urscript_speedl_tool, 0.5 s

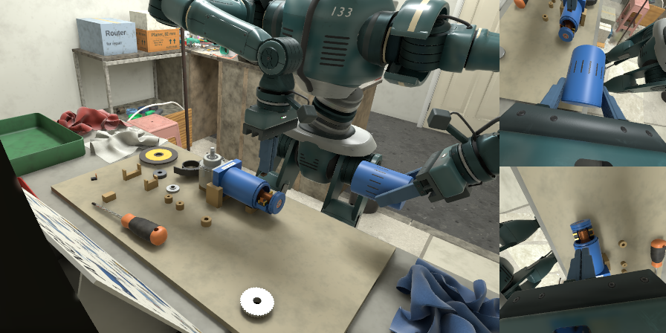R 56 313 594, -2 100 -2, -65 -3 -76, 1. L 272 303 506, -55 71 44, 62 0 79, 61. Base. Camera 438, 3 47 88, 100 -7 0

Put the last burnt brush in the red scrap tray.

speedl(in_tool([-0.175, 0.145, -0.001, -0.17, 0.02, 0.31]), a=5) # right
rq_move(255) # right
speedl(in_tool([0.000, 0.000, 0.000, 0.00, 0.00, 0.00]), a=5) # left
rq_move(136) # left
set_base([0.000, 0.000, 0.000])
